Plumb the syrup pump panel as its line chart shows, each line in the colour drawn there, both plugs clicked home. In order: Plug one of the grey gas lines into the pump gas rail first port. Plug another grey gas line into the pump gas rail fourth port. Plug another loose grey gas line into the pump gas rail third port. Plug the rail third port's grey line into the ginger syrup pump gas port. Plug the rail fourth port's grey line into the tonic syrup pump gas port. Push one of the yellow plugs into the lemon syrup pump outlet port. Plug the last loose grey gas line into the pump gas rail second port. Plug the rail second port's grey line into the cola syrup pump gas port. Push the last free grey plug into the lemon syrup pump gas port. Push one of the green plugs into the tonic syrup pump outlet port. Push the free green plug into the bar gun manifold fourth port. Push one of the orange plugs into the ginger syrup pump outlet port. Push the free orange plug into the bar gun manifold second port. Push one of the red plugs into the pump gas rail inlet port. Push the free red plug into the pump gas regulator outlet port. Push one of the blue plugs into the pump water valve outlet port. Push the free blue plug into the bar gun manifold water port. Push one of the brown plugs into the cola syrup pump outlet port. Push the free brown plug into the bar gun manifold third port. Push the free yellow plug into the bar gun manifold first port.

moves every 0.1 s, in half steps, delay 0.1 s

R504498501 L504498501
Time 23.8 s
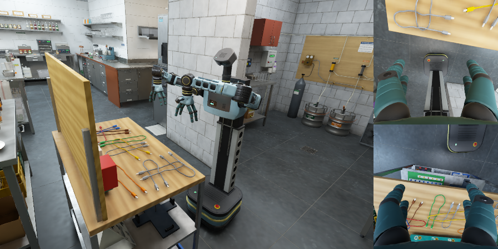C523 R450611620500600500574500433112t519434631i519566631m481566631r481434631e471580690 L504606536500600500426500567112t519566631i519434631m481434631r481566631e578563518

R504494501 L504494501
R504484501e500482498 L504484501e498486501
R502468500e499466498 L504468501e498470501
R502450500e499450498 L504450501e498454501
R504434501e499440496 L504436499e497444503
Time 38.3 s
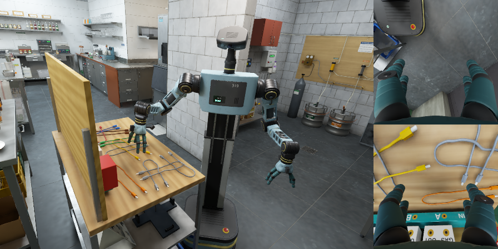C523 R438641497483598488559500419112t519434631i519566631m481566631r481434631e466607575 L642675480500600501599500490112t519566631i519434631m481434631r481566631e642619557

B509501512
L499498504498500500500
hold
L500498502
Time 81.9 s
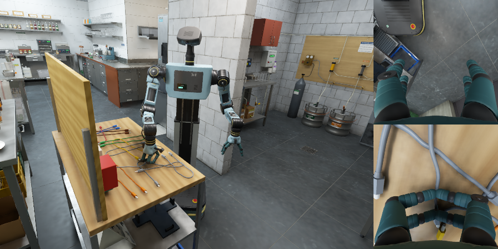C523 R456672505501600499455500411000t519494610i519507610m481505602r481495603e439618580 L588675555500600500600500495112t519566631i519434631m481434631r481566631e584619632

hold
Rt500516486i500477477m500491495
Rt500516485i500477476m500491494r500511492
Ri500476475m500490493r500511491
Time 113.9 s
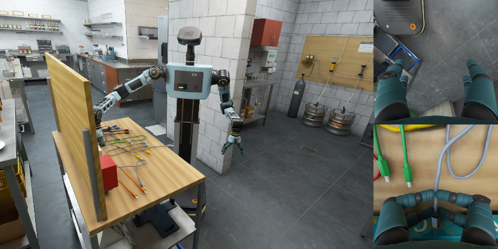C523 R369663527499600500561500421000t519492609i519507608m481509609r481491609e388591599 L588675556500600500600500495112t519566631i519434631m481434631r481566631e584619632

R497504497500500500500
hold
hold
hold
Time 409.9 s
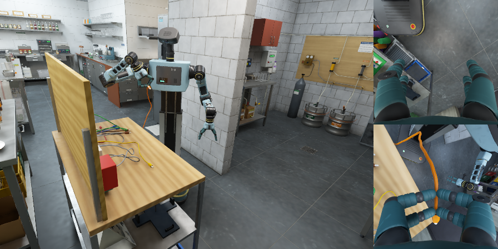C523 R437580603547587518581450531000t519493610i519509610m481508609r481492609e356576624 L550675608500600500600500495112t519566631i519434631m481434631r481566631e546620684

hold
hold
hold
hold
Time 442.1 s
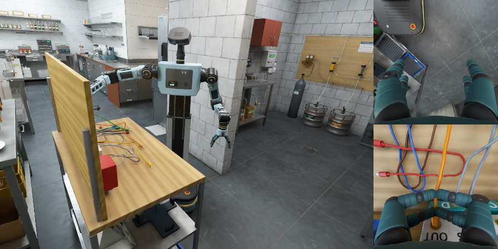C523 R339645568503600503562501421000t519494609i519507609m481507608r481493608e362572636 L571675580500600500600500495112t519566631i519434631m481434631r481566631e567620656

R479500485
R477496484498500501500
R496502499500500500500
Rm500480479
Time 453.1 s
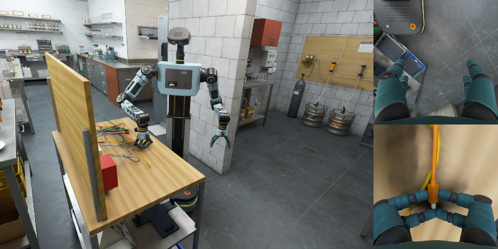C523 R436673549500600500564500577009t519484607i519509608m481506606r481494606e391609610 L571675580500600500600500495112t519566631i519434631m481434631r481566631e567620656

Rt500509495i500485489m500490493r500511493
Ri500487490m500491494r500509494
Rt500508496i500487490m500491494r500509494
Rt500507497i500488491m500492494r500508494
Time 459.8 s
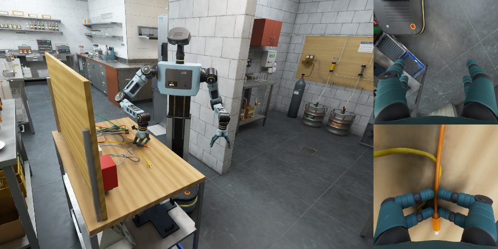C523 R430672557488599507548499588002t519491609i519510609m481510609r481490609e388607610 L571675580500600500600500495112t519566631i519434631m481434631r481566631e567620656

Rt500505500i500495500
Rt500503497i500495496m500495497r500505497
Rt500509492i500486488m500485490r500515490
Rt500514486i500479478m500479481r500521481
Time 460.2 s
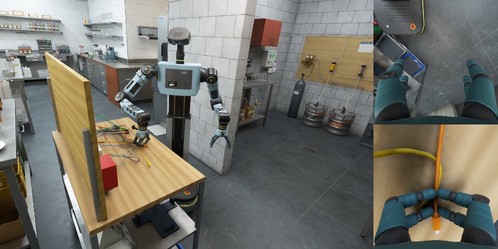C523 R430672556488599507548499588000t519493611i519509611m481510609r481489609e388607610 L571675580500600500600500495112t519566631i519434631m481434631r481566631e567620656

Rt500515485i500478476m500478478r500522478
Ri500479477
Rt500512489i500482482m500482483r500519483
Rt500510492i500485487m500485488r500515488
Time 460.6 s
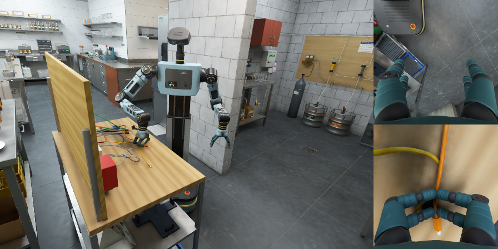C523 R430672557488599507548499588000t519494609i519507609m481508609r481491609e388607610 L571675580500600500600500495112t519566631i519434631m481434631r481566631e567620656

R500502502t500507495i500489491m500489492r500511492
hold
Rt500508493i500488489m500488490r500513490
Rt500510492i500485487m500486488r500515488
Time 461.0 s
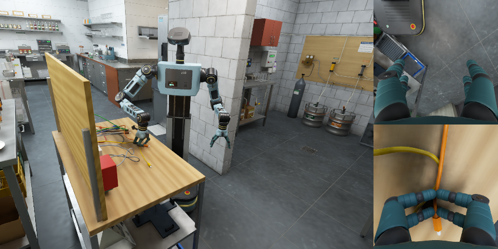C523 R430672557488599507548499588000t519494609i519507609m481509609r481491609e388607611 L571675580500600500600500495112t519566631i519434631m481434631r481566631e567620656

R500504502t500511491i500484485m500484486r500517486
Rt500512489i500482482m500482483r500518483
R500504502500500502500t500513487i500480480m500480481r500520481
Rt500514486i500479478m500479479r500521479
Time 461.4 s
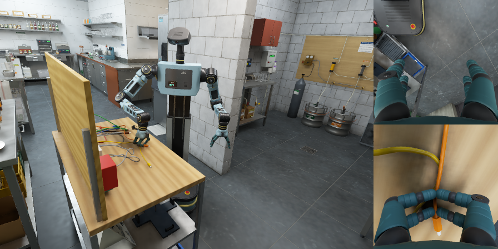C523 R430672556488599507548499588000t519494609i519507609m481508609r481491609e388607611 L571675580500600500600500495112t519566631i519434631m481434631r481566631e567620656

hold
hold
R498482500499500498500
R495458497496500493500
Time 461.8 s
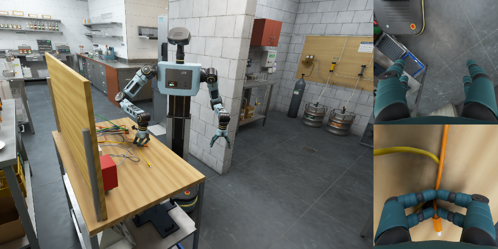C523 R430672556488599507548500588000t519494609i519507609m481508608r481491608e388607611 L571675580500600500600500495112t519566631i519434631m481434631r481566631e567620656

R486416488493504486500t500513488i500480480m500481481r500520481
R479382483490512483500t500511490i500484484m500484485r500517485
R468366472489534485500t500510492i500485487m500485488r500515488
R460370462493556488500t500511490i500483484m500483485r500517485
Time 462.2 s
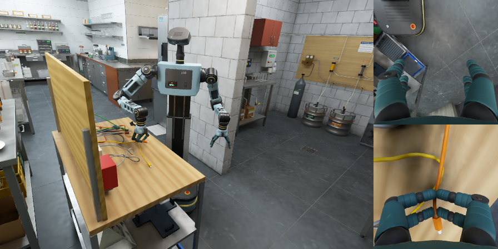C523 R429661555494600503550500587000t519494609i519507609m481508608r481491609e383604612 L571675580500600500600500495112t519566631i519434631m481434631r481566631e567620656

R455386454496576493500t500513488i500481481m500481482r500519482
R454400452499586498500t500514487i500480479m500480480r500521480e496476474
R454408450500592500500t500514486i500479477m500479478r500521478e492462465
R456414452500592500500i500479478m500479479e483444461
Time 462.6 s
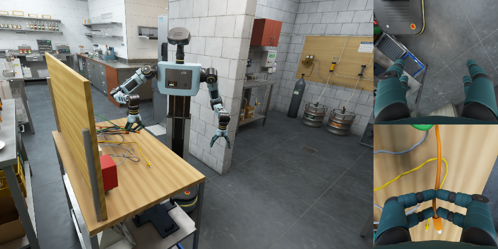C523 R422642547500600500578500563000t519494609i519507609m481508609r481491609e380598610 L571675580500600500600500495112t519566631i519434631m481434631r481566631e567620656

R456422452500592500500e483440461
R454432452500592500500e486444466
R454444452500592500500e497460468
R454456452500592502500e501466471
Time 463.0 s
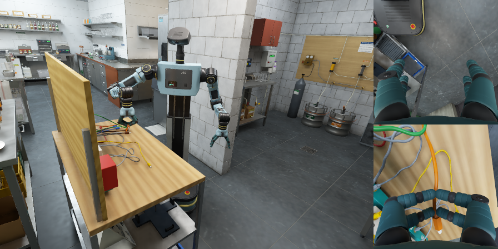C523 R414629539500600500599500515000t519494609i519507609m481508609r481491609e377589604 L571675580500600500600500495112t519566631i519434631m481434631r481566631e567620656

R454466452500592502500e505472472
R454472452500592502500i500479477e507476473
R450474451498592501500
R447476448498590501500
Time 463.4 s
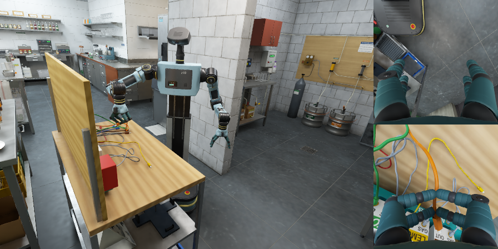C523 R408623532500600501595500469000t519494608i519507610m481508609r481491609e378584599 L571675580500600500600500495112t519566631i519434631m481434631r481566631e567620656

R441480445498574501500
R437488444498554501500
R440494451498532501500
R448498459
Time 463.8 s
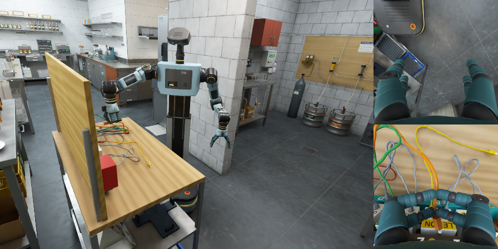C523 R397619521500600501567501426000t519494608i519507610m481508609r481491609e381582594 L571675580500600500600500495112t519566631i519434631m481434631r481566631e567620656

R461500472
R476502482
hold
Rt500513488i500480479m500481481r500520480
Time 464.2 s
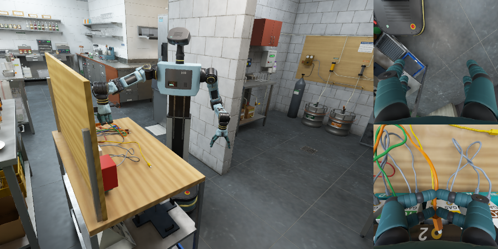C523 R390619515500600501562500421000t519494608i519507609m481508609r481491609e384580590 L571675580500600500600500495112t519566631i519434631m481434631r481566631e567620656

R500498500t500511491i500483484m500484485r500517485
R500498502500500500500t500508494i500487489m500487490r500513490
Rt500507495i500489491m500489492r500511492
Rr500512491
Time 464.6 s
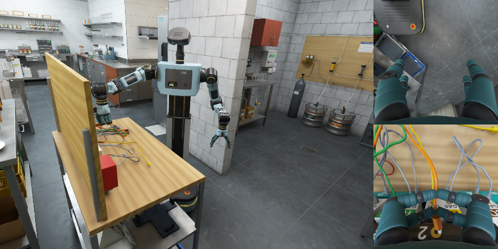C523 R389619515500600500562500421000t519494608i519507610m481508609r481491609e384579590 L571675580500600500600500495112t519566631i519434631m481434631r481566631e567620656

Ri500488490
hold
hold
R503496503
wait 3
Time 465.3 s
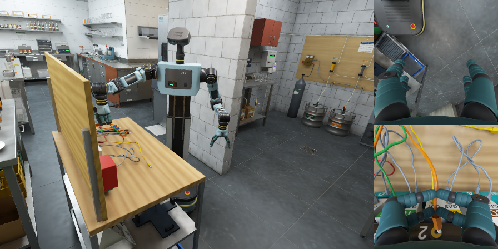C523 R389619515500600500562500421000t519494609i519508610m481508609r481491610e384579590 L571675580500600500600500495112t519566631i519434631m481434631r481566631e567620656

R502498500500502498500
R500496498507514489500
R499494496512526482500
R496494493512524484500
R494498492
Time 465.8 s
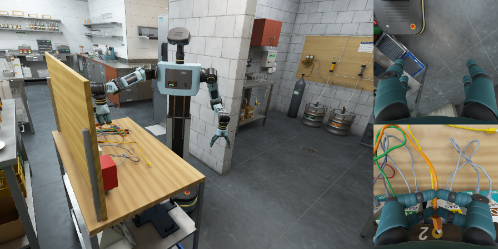C523 R389619514504600503557500418000t519494609i519508610m481508609r481491610e385578588 L571675580500600500600500495112t519566631i519434631m481434631r481566631e567620656

R489500493
R491502496500502500500
R491502496
R491502494
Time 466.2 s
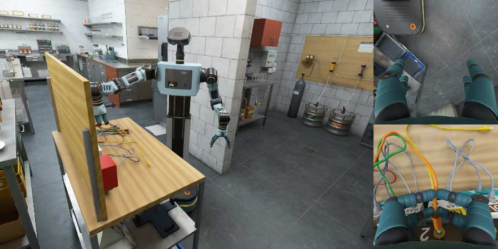C523 R388619513509599506552501414000t519494609i519508610m481508609r481491610e388577585 L571675580500600500600500495112t519566631i519434631m481434631r481566631e567620656

R492500492
R490498489
R488496489t500509493i500486488m500487489r500514488
R486498490t500510491i500484485m500485486r500516485
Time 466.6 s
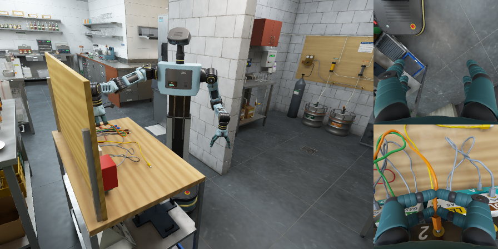C523 R387619511509599506552501414000t519494609i519508610m481508609r481490610e390575583 L571675580500600500600500495112t519566631i519434631m481434631r481566631e567620656

R484500490t500511490i500482483m500483484r500518483
R483500492t500512489i500481480m500481482r500520481
R480500489t500514487i500479477m500480479r500521478
R476500488m500479478r500522477
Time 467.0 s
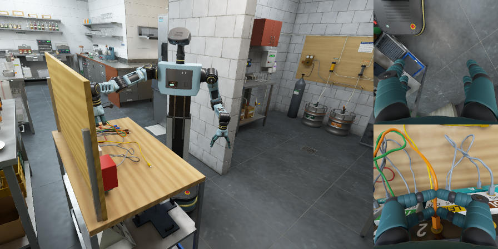C523 R386619510509599506552501414000t519494609i519507610m481508609r481491610e391574581 L571675580500600500600500495112t519566631i519434631m481434631r481566631e567620656

R475502486
R471504485
R490506498
hold
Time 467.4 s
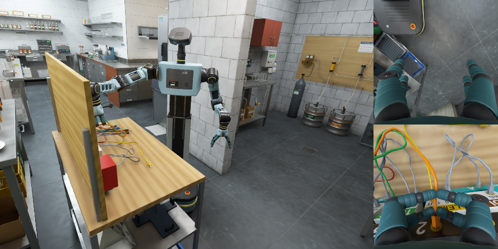C523 R385619509508599506552501414000t519494608i519507610m481508609r481491610e394572580 L572675580500600500600500495112t519566631i519434631m481434631r481566631e567620656

R490506500
hold
hold
Ri500479476
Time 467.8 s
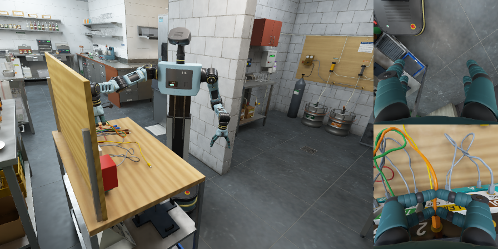C523 R385619510508600506552501414000t519494608i519507610m481508609r481491609e392574581 L571675580500600500600500495112t519566631i519434631m481434631r481566631e567620656

hold
R495500503
R500500508
R500500508
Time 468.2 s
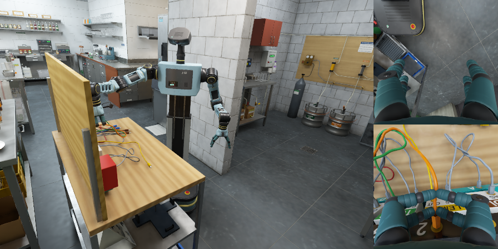C523 R385619510508600506552501414000t519494608i519507610m481508609r481491609e391574581 L571675580500600500600500495112t519566631i519434631m481434631r481566631e567620656

hold
hold
R501498504
hold
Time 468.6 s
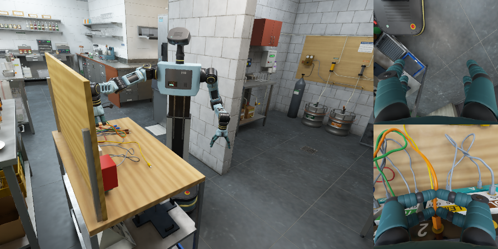C523 R385619510508599506551501414000t519494608i519507610m481508609r481491609e390575583 L571675579500600500600500495112t519566631i519434631m481434631r481566631e567620656

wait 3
R500498502
R494498499
R491498496
R487498493
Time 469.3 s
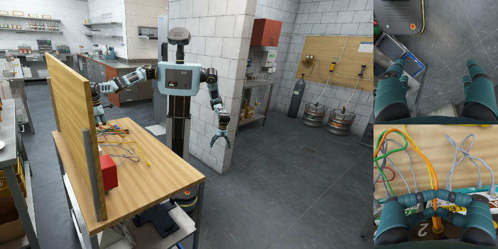C523 R385619510509599506552501414000t519494608i519507610m481508609r481491609e390575583 L571675580500600500600500495112t519566631i519434631m481434631r481566631e567620656

R486500490
R482502489
R478502489
R474502488
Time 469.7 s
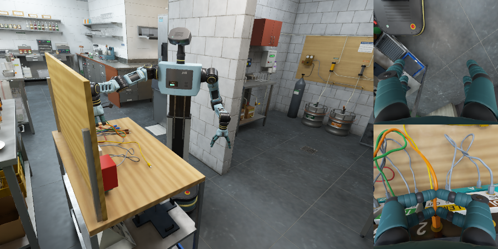C523 R385619510508599506552501414000t519494608i519507610m481508609r481491609e392573581 L571675580500600500600500495112t519566631i519434631m481434631r481566631e567620656

R471504485
R467504482498502500500
R464506479i500479477
R489510493502500499500r500521478
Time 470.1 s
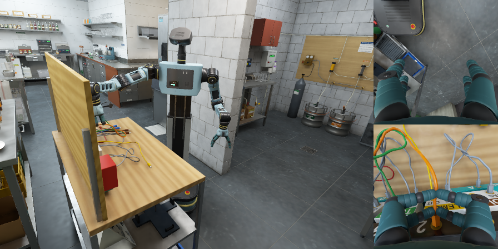C523 R385618509508600505552500414000t519494608i519507610m481508610r481491609e394571579 L572675581500600500600500495112t519566631i519434631m481434631r481566631e567620656

R486512488500500498500t500512489i500481481m500482481r500519482
Rt500511491i500483484m500484484r500517485
R484506488500500498500t500509493i500485487m500486487r500515488
R484506490t500508494i500488489m500489490r500513490
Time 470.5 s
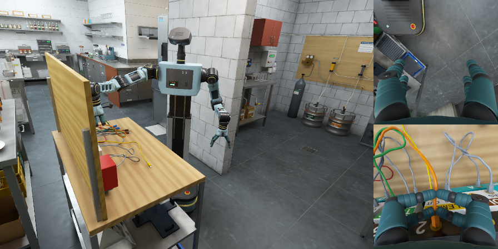C523 R385619509507600504551500414000t519494609i519507610m481507610r481491609e393572580 L571675580500600500600500495112t519566631i519434631m481434631r481566631e567620656

R492506492t500506495i500490491m500491492r500511492
R498506500t500507495i500489491
R503506505i500488490m500490491r500512491
R505506505t500507494r500513491
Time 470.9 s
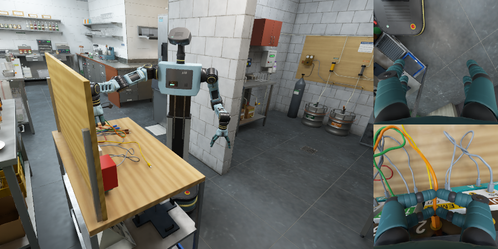C523 R385619509507600504551500414000t519494609i519508610m481507609r481490609e393573580 L571675580500600500600500495112t519566631i519434631m481434631r481566631e567620656

Rt500508494i500487489m500489491r500513491
R503502503i500487488m500489490r500514490
Rt500509493i500486488m500488490
Ri500486487m500488489r500515489
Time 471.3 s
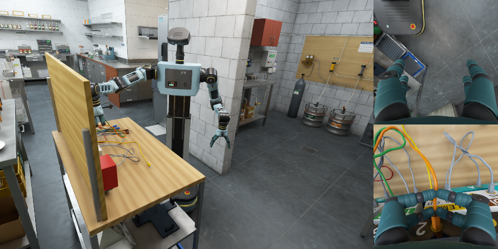C523 R385619509508600505551500414000t519494609i519508610m481507609r481490609e391574582 L570675580500600500600500495112t519566631i519434631m481434631r481566631e567620656

R501498502500500500500i500485487m500487489
Rt500509492i500485486m500487488r500516488
Rt500510492i500484486m500486488
Ri500484485m500486487r500516487
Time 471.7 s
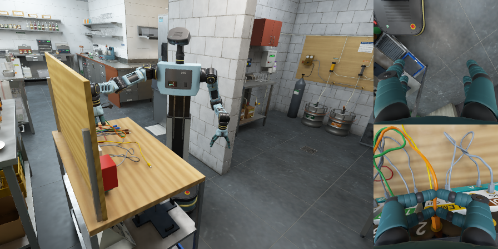C523 R385619509508600505551500414000t519494609i519508610m481507609r481491608e391574582 L571675580500600500600500495112t519566631i519434631m481434631r481566631e567620656

Rt500510491
R501498502500500500500t500509493i500486488m500488490r500514490
Rt500507495i500489491m500491493r500511493
Rt500505496i500492493m500494495r500508495
Rt500503498i500494495m500496497r500506497
Rt500502498i500495495m500497497r500505497
R504502501t500495500i500502498m500504499r500498499
R506502501502500499500t500485501i500513500m500513501r500488501
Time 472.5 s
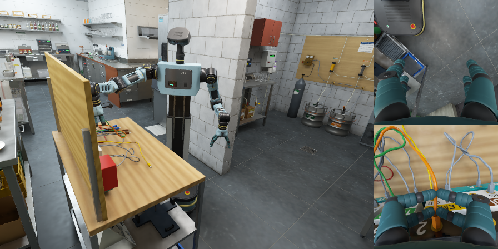C523 R385619509508600505551500414000t519494609i519508610m481508609r481490609e391574582 L571675580500600500600500495112t519566631i519434631m481434631r481566631e567620656

R506502501t500481502i500518501m500517502r500484502
Rr500484502
Rr500491501
Rr500497500
